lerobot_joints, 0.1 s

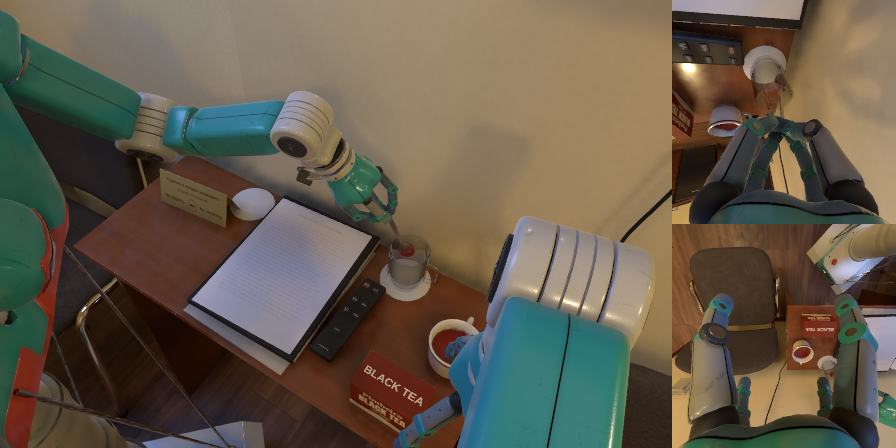R joints 81 47 -68 85 91 -92 -36, 518 -197 1066, 0 0 -100, 0 100 0, 126, tips 0 -73 123, 72 0 123, 0 72 123, -72 0 123. L joints 29 22 -26 100 19 -83 -46, 545 192 915, 55 -9 -83, -8 98 -16, 0, tips 0 2 121, 5 0 122, 0 -7 122, -7 0 122. Torso joints 529. Camera 369 -325 1517, 12 64 -76, 98 -21 -2
{"right_j1.pos": 81.1, "right_j2.pos": 46.8, "right_j3.pos": -68.3, "right_j4.pos": 84.6, "right_j5.pos": 90.6, "right_j6.pos": -92.3, "right_j7.pos": -36.3, "right_grip.pos": 100, "right_thumb_x.pos": 0.0, "right_thumb_y.pos": -72.5, "right_thumb_z.pos": 123.2, "right_index_x.pos": 72.4, "right_index_y.pos": 0.0, "right_index_z.pos": 123.3, "right_middle_x.pos": 0.0, "right_middle_y.pos": 72.4, "right_middle_z.pos": 123.3, "right_ring_x.pos": -72.4, "right_ring_y.pos": 0.0, "right_ring_z.pos": 123.3, "left_j1.pos": 28.9, "left_j2.pos": 22.2, "left_j3.pos": -25.7, "left_j4.pos": 99.9, "left_j5.pos": 19.0, "left_j6.pos": -82.7, "left_j7.pos": -45.9, "left_grip.pos": 0, "left_thumb_x.pos": 0.0, "left_thumb_y.pos": 1.8, "left_thumb_z.pos": 121.1, "left_index_x.pos": 5.2, "left_index_y.pos": 0.0, "left_index_z.pos": 121.6, "left_middle_x.pos": 0.0, "left_middle_y.pos": -7.2, "left_middle_z.pos": 122.0, "left_ring_x.pos": -7.3, "left_ring_y.pos": 0.0, "left_ring_z.pos": 122.0, "t1.pos": 529.4}

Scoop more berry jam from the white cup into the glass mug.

{"right_j1.pos": 81.1, "right_j2.pos": 46.8, "right_j3.pos": -68.3, "right_j4.pos": 84.6, "right_j5.pos": 90.6, "right_j6.pos": -92.3, "right_j7.pos": -36.3, "right_grip.pos": 100, "right_thumb_x.pos": 0.0, "right_thumb_y.pos": -72.5, "right_thumb_z.pos": 123.2, "right_index_x.pos": 72.3, "right_index_y.pos": 0.0, "right_index_z.pos": 123.3, "right_middle_x.pos": 0.0, "right_middle_y.pos": 72.3, "right_middle_z.pos": 123.3, "right_ring_x.pos": -72.3, "right_ring_y.pos": 0.0, "right_ring_z.pos": 123.3, "left_j1.pos": 29.6, "left_j2.pos": 22.4, "left_j3.pos": -25.4, "left_j4.pos": 100.8, "left_j5.pos": 19.5, "left_j6.pos": -84.2, "left_j7.pos": -45.7, "left_grip.pos": 0, "left_thumb_x.pos": -1.0, "left_thumb_y.pos": -14.2, "left_thumb_z.pos": 109.1, "left_index_x.pos": -23.8, "left_index_y.pos": -8.0, "left_index_z.pos": 96.6, "left_middle_x.pos": -3.0, "left_middle_y.pos": 31.8, "left_middle_z.pos": 76.0, "left_ring_x.pos": 32.6, "left_ring_y.pos": -1.0, "left_ring_z.pos": 66.0, "t1.pos": 529.4}
